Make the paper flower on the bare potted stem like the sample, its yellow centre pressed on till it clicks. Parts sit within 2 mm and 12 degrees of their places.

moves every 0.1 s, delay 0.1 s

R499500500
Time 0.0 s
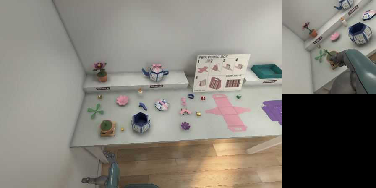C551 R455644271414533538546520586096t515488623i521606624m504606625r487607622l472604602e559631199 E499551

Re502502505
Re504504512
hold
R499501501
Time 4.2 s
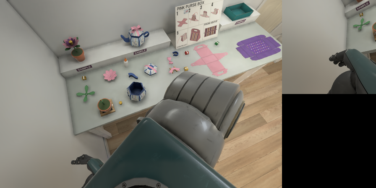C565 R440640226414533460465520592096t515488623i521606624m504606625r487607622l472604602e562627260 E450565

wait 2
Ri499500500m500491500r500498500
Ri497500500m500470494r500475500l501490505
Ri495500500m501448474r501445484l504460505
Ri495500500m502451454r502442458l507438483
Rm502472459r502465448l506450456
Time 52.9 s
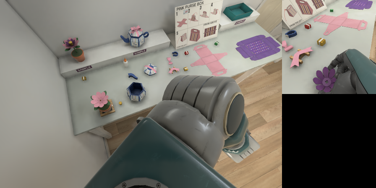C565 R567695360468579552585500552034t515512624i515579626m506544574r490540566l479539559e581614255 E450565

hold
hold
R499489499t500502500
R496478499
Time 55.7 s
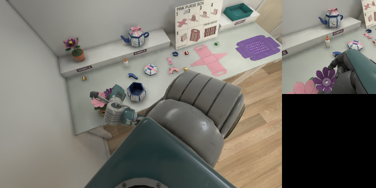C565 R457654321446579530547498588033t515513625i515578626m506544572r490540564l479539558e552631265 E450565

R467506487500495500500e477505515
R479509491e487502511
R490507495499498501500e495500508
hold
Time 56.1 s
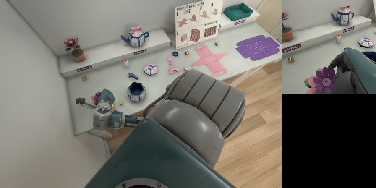C565 R444657316445579527542498591033t515513625i515578626m506544572r490540564l479539558e542634272 E450565

hold
hold
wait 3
R501500499
hold
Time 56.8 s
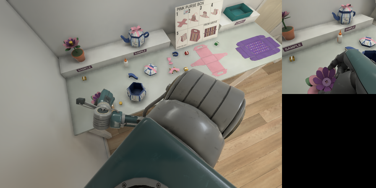C565 R444657316444579526541499591033t515513625i515578626m506544572r490540564l479539558e542633273 E450565

hold
hold
R500503498
R501506498499499500500
R501508498
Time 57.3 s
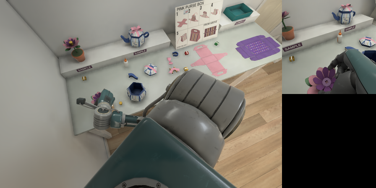C565 R444658316444579526541499591033t515513625i515578626m506544572r490540564l479539558e542633273 E450565

R501509499t500502500
R500506499
hold
hold
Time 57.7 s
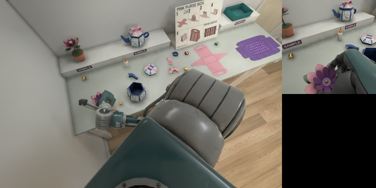C565 R444661316443579525540500592033t515513625i515578626m506544572r490540564l479539558e543633273 E450565

hold
Rt500501500i500499500
Rt500499500i500499500
Ri500501500
Rt500498500i500502500
R500500499t500498500i500503500
Rt500497500i500505500
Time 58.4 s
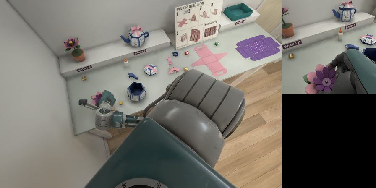C565 R444661316443579525540500592035t515512625i515579626m506544572r490540564l479539558e543633273 E450565

Rt500499500i500503500m500500501r500500501l500500501
hold
R500494499i500501500
R500483498
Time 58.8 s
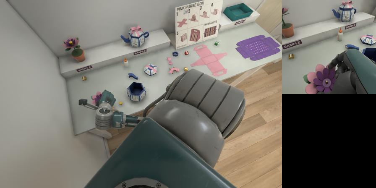C565 R444661316443579525540500592038t515510625i515583626m506544573r490540565l479539559e543633273 E450565

R506476498501504501500e500500499
R518477497502510503500m500500501
R528482496503514504500r500500501
R532487496503517505500e514498488
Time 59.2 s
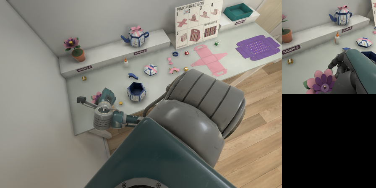C565 R448653316444577529546500589038t515510625i515583626m506544574r490540565l479539559e544633271 E450565

R532492496504518505500e513497496
R532495497504518504500e513497495
R531504497504517504500e513496488
R531516497504517503500e513496483
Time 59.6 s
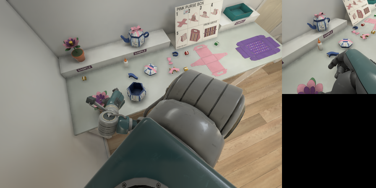C565 R461649316448572546566500575038t515510625i515583626m506544574r490540566l479539559e549632267 E450565

R525531497504514502500e510496485
R515544498503509502500e505498491
R506551499501505501500e500500496
R502552499e496501499
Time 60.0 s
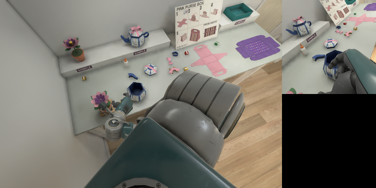C565 R472660316455567560580499561038t515510625i515583626m506544574r490540566l479539559e554630262 E450565

R500545499e495501501
R500534499
R500521499
hold
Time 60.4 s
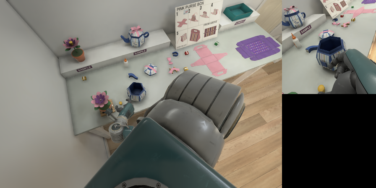C565 R473679315456567560581499559038t515510625i515583626m506544574r490540566l479539559e552631262 E450565

hold
R499499499
hold
hold
R494508507498500498500t500502500i500498500
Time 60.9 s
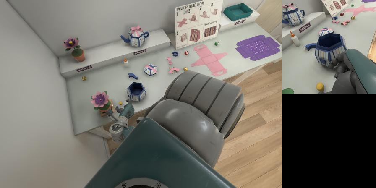C565 R473681315456567560581500559038t515510625i515583626m506544574r490540566l479539559e551631262 E450565

R488517515495500496500t500507500i500493500
R486523518494500496500t500511500i500489500
R488524515495500496500t500510500i500490500
R493522508t500504499i500495499m500500499r500500499
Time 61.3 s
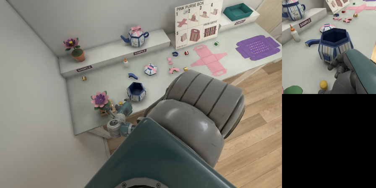C565 R469688320459572556581500559029t515516625i515577626m506544574r490540566l479539559e545633264 E450565

R497517502t500499500i500497500m500500501r499500500
R500510499t500499500i500498500m500500501
Rt501504499i501494499m500500499r500500499
Rt500502500i500499500m500500499r500501500
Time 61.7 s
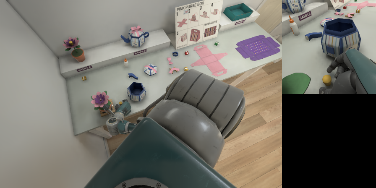C565 R467695323461574555581499559022t515520625i515571626m506543575r490540566l478539559e541634265 E450565

Rt500502500i500501500m499500500
Rt500501500i499499500m500500501
Rt500504500i500495500
Rt500504500
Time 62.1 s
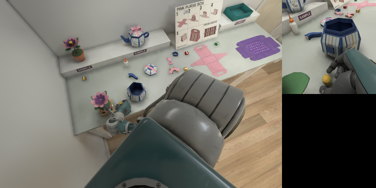C565 R467695323460574555580499559018t515523624i515569625m506543574r490541566l478539559e541634265 E450565

Rt500504500i500495500
Rt500504500i500495500
Rt500504500i500495500
Rt500504500i501495500
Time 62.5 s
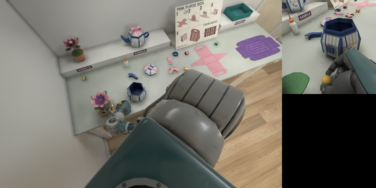C565 R467695323460574555580499559010t515528624i515562626m506543574r490541566l478539559e541634265 E450565

Rt500501499i500498499
Rt500505499i501494498m500500498r500500498l501500499
Rt500508498i501492497m500500497r500500497l501500497
Rm500500497r500500497
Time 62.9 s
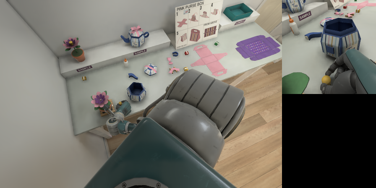C565 R467695323460574555580499559008t515529624i516560625m506544573r490541565l479539559e541634265 E450565

Rt501509498i501492498m500500497r500500497l501500497
Rm500500497r500500497
Rm500500497r500500497l500500498
Rm500500497r500500497l500500498
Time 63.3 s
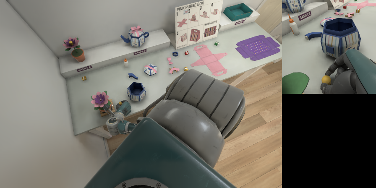C565 R467695323461574555580499559008t515529624i516560625m507544569r490540561l479539555e541634265 E450565

R500498499
R500489499m500500497r500501497l500501498e505499503
R500478499e508499503
R500466499m500500497e510498501
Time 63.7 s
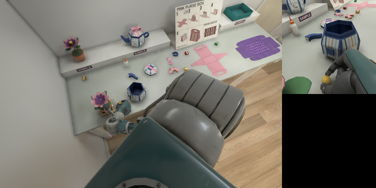C565 R468692323461574555581499559008t515529624i516560625m507544566r490541558l479540552e541634266 E450565

R500456499r500501499l500501499e510498499
R499449499500500500500e509498500
R499447499500499500500m500501499r500501499l500501499e507499502
R496447498500495500500e507498506
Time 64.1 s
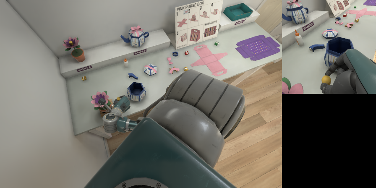C565 R467673322460574554580500559008t515529624i516560625m507544564r490542557l478541551e545633266 E450565

R492451498500490500500
R488463497500485500500
R486477497500482500500
R486487496501481501500
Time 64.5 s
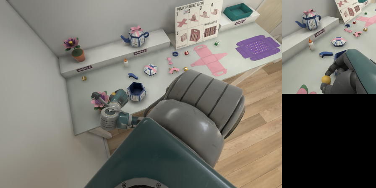C565 R464655321452575546570500572008t515529624i516560625m507545563r490542556l478542551e549632269 E450565

R486493496501481501500e516493521
R486497496500481500500e515492523
R485499497499481500500e513492524
R485500497499481501500
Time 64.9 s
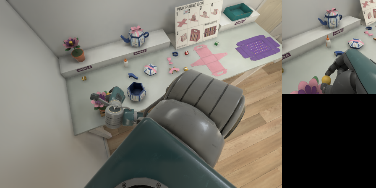C565 R457653320441575531547500588008t515529624i516560625m507545563r490542556l478542551e554630277 E450565

R485500497500481501500
R486499497500481500500
R486499497499482500500
R487502498499483500500e507488526
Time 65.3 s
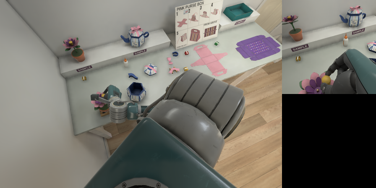C565 R451653318435575514521501598008t515529624i516560625m507545563r490542556l478542551e558626287 E450565

R488504498500485500500e505489525
R490506498500487500500
R491507498500490501500
R493507498500492501500
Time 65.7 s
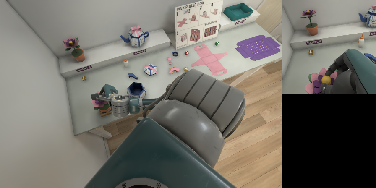C565 R446655317433575499501502600008t515529624i516560625m507545563r490542556l478542551e560622296 E450565

R495506498500493500500
hold
R499501498
hold
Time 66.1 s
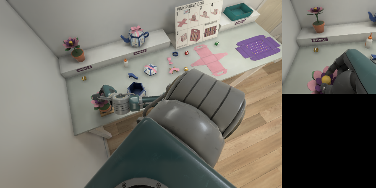C565 R444657316434574494493502600008t515529624i516560625m507545563r490542556l478542551e560620299 E450565

R500500498
hold
R500503499499500500500
R500506499
R500508499499500499500
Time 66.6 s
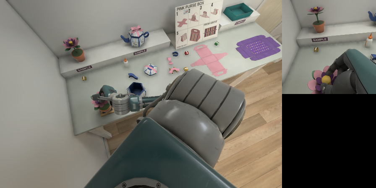C565 R444658316434574494493502600008t515529624i516560625m507545563r490542556l478542551e560621299 E450565

R500508499
hold
hold
hold
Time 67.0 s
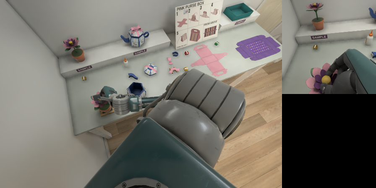C565 R444661316434575493493503600008t515529624i516560625m507545563r490542556l478542551e560621298 E450565

Rt501504499i501496499
Rt500499500i500499500
Ri500501500
Rt500499500i500502500
Rt500498500i500502500
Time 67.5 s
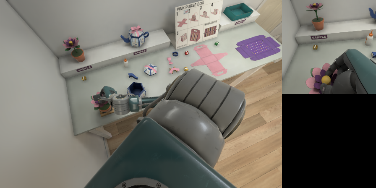C565 R444661316434575493493503600010t515528624i516561626m507545563r490542556l478542551e560621298 E450565

Rt500497500i499503500
Rt500498500i499504500m500500502r500499501l500499501
Rt500501500m500501504r500497503
Rm500500505r500499506l501498505
